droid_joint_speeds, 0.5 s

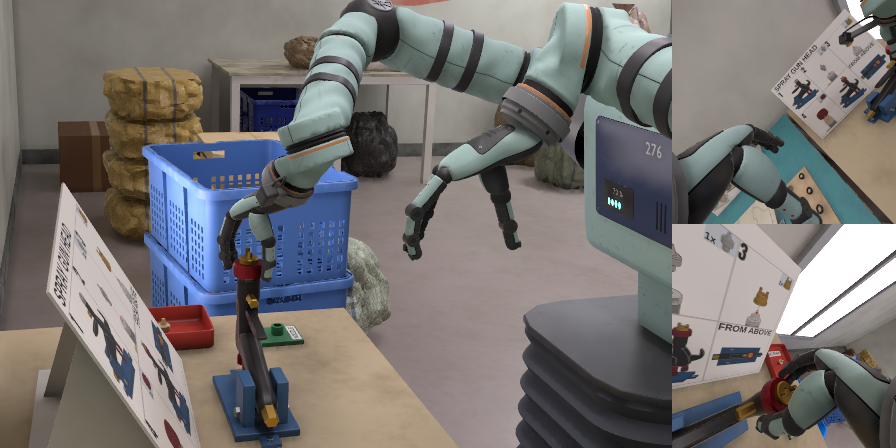R joints 112 44 -106 95 -135 106 -83, 548 -158 976, 0 -1 -100, 53 -85 1, 51, tips 13 8 105, 20 71 105, 5 71 105. L joints 82 80 -44 135 114 -112 111, 419 201 1111, 0 0 -100, -100 0 0, 81, tips 13 10 103, 18 -89 104, 3 -90 105. Torso joints 240. Base. Camera 762 948 1350, -27 -92 -27, -96 27 4

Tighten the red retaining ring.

[-0.20, 0.63, 0.14, 0.50, -0.05, -1.39, -1.10, 0.57, 0.000, 0.017, 0.000, 0.000, -0.018, 0.000, 0.000, -0.018, 0.000, 0.00, 0.00, 0.00, 0.00, 0.00, 0.00, 0.00, 0.00, 0.000, 0.000, 0.000, 0.000, 0.000, 0.000, 0.000, 0.000, 0.000, -0.001, 0.000, 0.000, 0.000]
